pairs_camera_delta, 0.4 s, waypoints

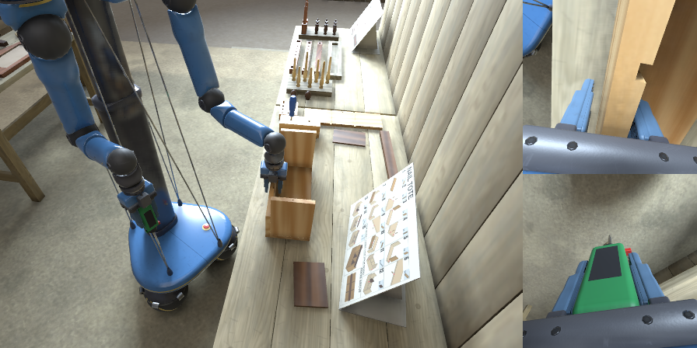R -359 138 1060, 9 77 63, 64 -53 56, 46. L 46 56 1295, 0 72 69, 99 9 -9, 40. Base. Camera 993, -1 -72 -69

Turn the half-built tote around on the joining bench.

R: position x=+0 y=-1 z=-1 grip=-10 | L: position x=-1 y=+0 z=+0 rotation rx=-0.1 ry=+0.0 rz=-0.1 grip=-40 | base forward=+0 left=+0 turn_left=+0.0
